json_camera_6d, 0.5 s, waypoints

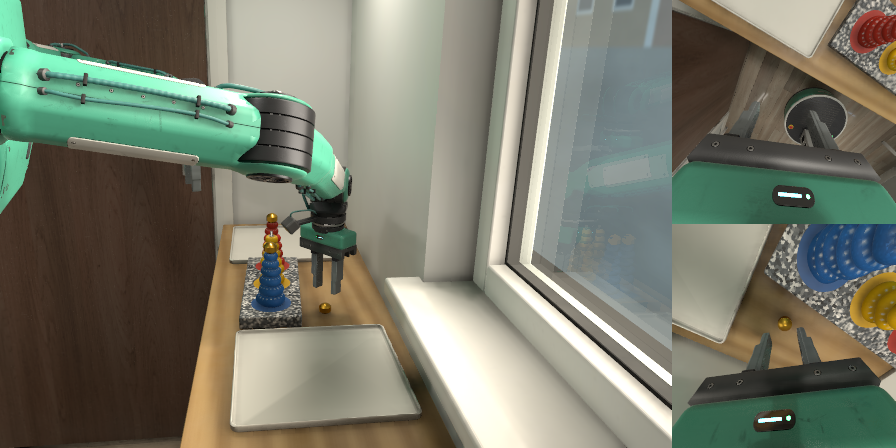R -19 122 1116, -3 95 30, -76 -22 61, 38. L -346 -100 1330, -2 95 31, 42 29 -86, 70. Base. Camera 516, 2 -95 -30
{"right": {"position": [-0.019, 0.122, 1.116], "rotation": [-0.648, 0.214, -0.731, -0.761, -0.217, 0.612], "gripper": 0.038}, "left": {"position": [-0.346, -0.100, 1.330], "rotation": [0.906, -0.108, 0.409, 0.422, 0.287, -0.860], "gripper": 0.070}, "base": [0.000, 0.000, 0.000]}

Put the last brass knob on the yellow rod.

{"right": {"position": [-0.020, 0.169, 1.131], "rotation": [-0.649, 0.213, -0.730, -0.760, -0.217, 0.612], "gripper": 0.038}, "left": {"position": [-0.346, -0.100, 1.330], "rotation": [0.906, -0.108, 0.408, 0.422, 0.287, -0.860], "gripper": 0.070}, "base": [0.000, 0.000, 0.000]}
